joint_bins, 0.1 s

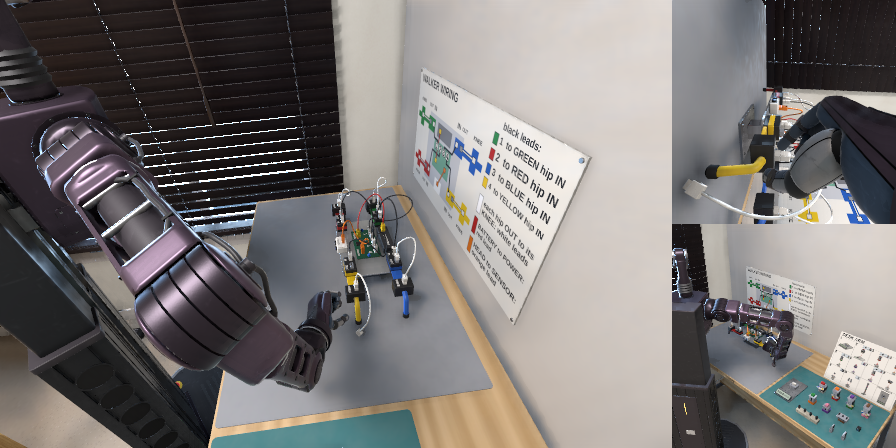R joints 24 86 -97 98 -119 -51 126, 328 -357 97, 80 -5 -59, 27 92 29, 13, tips 12 21 104, 13 57 105, 6 36 62, -9 34 55, -18 33 50. Torso joints 714. Base. Camera 69 -692 646, 50 63 -60, 74 -67 -8

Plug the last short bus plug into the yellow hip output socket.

130 124 127 112 107 120 142 41 128 128 128 128 128 128 128 128 128 128 128 128 128 128 128 128 128 128 128
